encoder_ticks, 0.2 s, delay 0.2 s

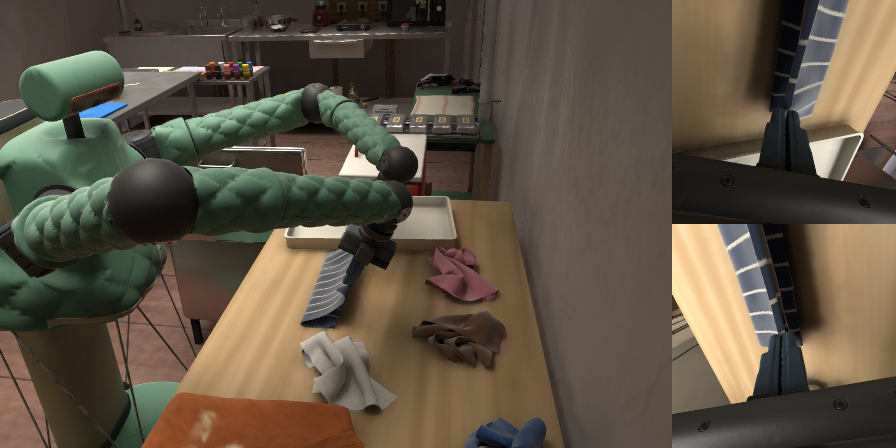R joints -58 145 52 101 134 -83 -37, 707 -167 97, -43 5 -90, 90 -9 -43, 1. L joints 101 28 -99 94 -59 98 -30, 727 32 98, -42 4 -91, -90 9 42, 1. Torso joints 506. Base. Camera 799 -1164 746, -10 88 -46, 99 9 -4
1384,3693,2645,3197,3577,1102,1630,1,3198,2362,924,3113,1375,3164,1707,1,506,0,0,2048

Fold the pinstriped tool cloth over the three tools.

1358,3707,2640,3164,3587,1087,1611,0,3180,2347,916,3077,1380,3180,1689,1,506,0,0,2048
